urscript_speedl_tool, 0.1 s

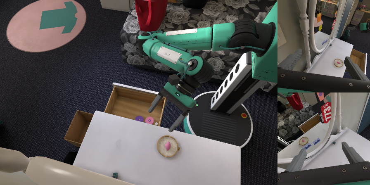R 56 602 220, -57 58 -58, -67 8 74, 91. L 524 481 59, -89 41 -18, -17 6 98, 110. Camera 1828, -3 88 48, 100 4 0

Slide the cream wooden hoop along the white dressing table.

speedl(in_tool([-0.187, -0.009, 0.151, -0.39, -0.17, 0.12]), a=5) # right
rq_move(44) # right
speedl(in_tool([0.000, 0.000, 0.000, 0.00, 0.00, 0.00]), a=5) # left
rq_move(0) # left
